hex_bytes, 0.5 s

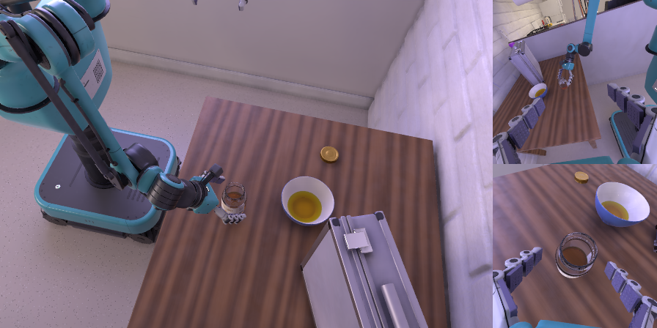R 23 950 471, 60 74 32, 47 0 -88, 116. L -35 643 888, -15 43 -89, -98 5 19, 116. Camera 1005, 6 85 52, 100 -7 0

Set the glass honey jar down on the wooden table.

8AE7F63828008008000028018057FD800800800000
